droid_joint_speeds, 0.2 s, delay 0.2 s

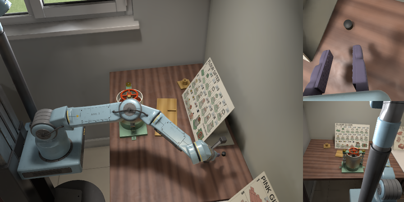R joints 2 77 -53 53 85 79 62, 827 -170 81, 64 38 -67, 51 -86 0, 33. Torso joints 514. Camera 468 -950 1153, 6 74 -67, 99 -12 -4

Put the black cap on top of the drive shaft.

[0.23, 0.37, -0.09, -1.11, -0.06, -0.29, 0.85, 0.54, 0.000]
